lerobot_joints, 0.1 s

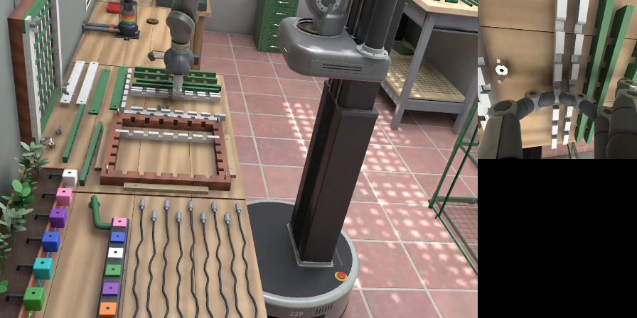R joints 5 49 -12 123 8 8 65, 460 -156 806, 0 -14 -99, 0 -99 14, 5, tips 0 -16 158, 30 113 167, 0 12 160, -30 114 166. Torso joints 849. Base. Camera 512 1468 1600, -16 -83 -54, -99 10 13
{"j1.pos": 5.4, "j2.pos": 49.2, "j3.pos": -11.8, "j4.pos": 122.6, "j5.pos": 8.1, "j6.pos": 8.1, "j7.pos": 64.8, "grip.pos": 3, "thumb_x.pos": 0.0, "thumb_y.pos": -16.0, "thumb_z.pos": 157.9, "index_x.pos": 30.3, "index_y.pos": 113.2, "index_z.pos": 166.7, "middle_x.pos": 0.0, "middle_y.pos": 12.2, "middle_z.pos": 160.1, "ring_x.pos": -30.3, "ring_y.pos": 114.4, "ring_z.pos": 165.7, "t1.pos": 848.6, "forward.pos": 0.0, "left.pos": 0.0, "turn_left.pos": 0.0}

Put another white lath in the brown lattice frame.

{"j1.pos": 5.3, "j2.pos": 49.0, "j3.pos": -11.8, "j4.pos": 122.7, "j5.pos": 8.1, "j6.pos": 8.2, "j7.pos": 64.8, "grip.pos": 0, "thumb_x.pos": 0.0, "thumb_y.pos": -14.0, "thumb_z.pos": 156.5, "index_x.pos": 30.3, "index_y.pos": 112.8, "index_z.pos": 166.6, "middle_x.pos": 0.0, "middle_y.pos": 8.2, "middle_z.pos": 158.3, "ring_x.pos": -30.3, "ring_y.pos": 112.1, "ring_z.pos": 167.0, "t1.pos": 848.6, "forward.pos": 0.0, "left.pos": 0.0, "turn_left.pos": 0.0}
